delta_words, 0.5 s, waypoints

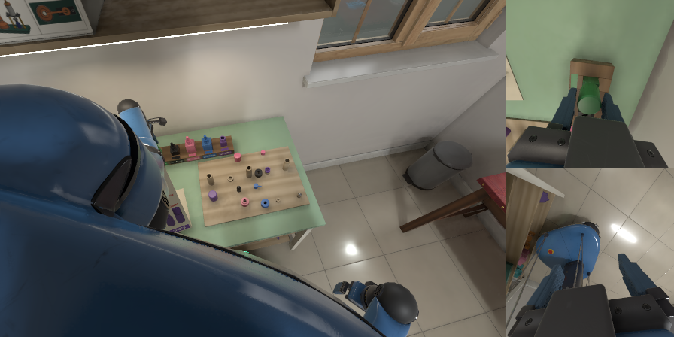R 304 760 -13, 0 100 0, 82 0 -57, 94. L -448 788 582, 1 100 -1, -15 1 99, 44. Base. Head 30 59. Camera 891, 0 86 51, 100 0 0

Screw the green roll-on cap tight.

R right 0 L down 1 tipnear 1 ccw 59 B500500500
